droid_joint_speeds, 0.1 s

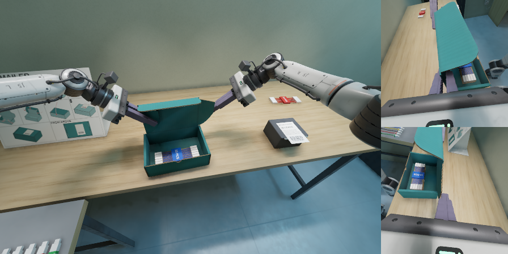R joints 84 23 -89 44 -49 71 -87, 631 -76 924, 1 70 -71, 99 9 10, 0. L joints 97 51 -112 86 -42 46 -67, 558 150 924, 17 -68 -71, -98 -22 -3, 9. Torso joints 344. Base. Head 1 46. Camera 151 2 1315, 70 1 -72, 2 -100 0

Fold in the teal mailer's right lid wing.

[-0.02, 0.03, 0.02, 0.04, 0.01, -0.03, -0.01, 0.69, 0.00, 0.00, 0.00, 0.01, 0.00, 0.00, 0.01, 1.00, 0.000, 0.000, 0.000, 0.00, 0.00, 0.00]
